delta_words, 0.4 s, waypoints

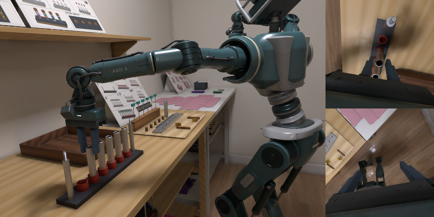R 438 34 1448, 0 100 0, 80 0 60, 110. L -227 261 654, 0 100 0, -92 0 40, 33. Base. Camera 377, -1 23 97, 100 5 0

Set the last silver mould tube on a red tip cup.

R right 0 L right 20 up 40 away 57 tipnear 1 ccw 2 open 5 B500500500
